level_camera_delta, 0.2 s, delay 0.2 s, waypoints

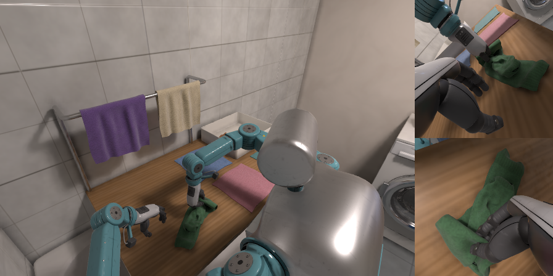R -36 716 643, 30 83 47, -44 56 -70, 5, tips 15 32 125, 21 51 126, 4 52 126. L -199 674 487, 10 99 13, -59 16 -79, 50, tips 15 -14 125, 21 -79 126, 4 -79 126. Base. Camera 762, -1 51 86, 100 1 0

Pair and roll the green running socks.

R496506496500500500495t501511497i500494498m500496499 L497500505500500500499t500500500i500500500m500500500 B500500500
